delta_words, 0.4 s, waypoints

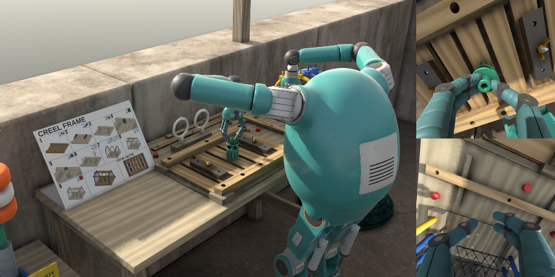R 378 829 2030, 0 100 0, -94 0 35, 26, tips 0 -22 145, 12 21 146, -12 21 147. L 99 846 1722, 1 100 1, 94 -1 34, 14, tips 0 16 145, 12 -15 146, -12 -16 147. Base. Camera 955, 0 44 90, 100 0 0

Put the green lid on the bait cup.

R right 0 tipaway 0 close 1t500500500i500500500m500501500 L down 19 tipaway 0 close 14t500488495i500509497m500510497 B500500500
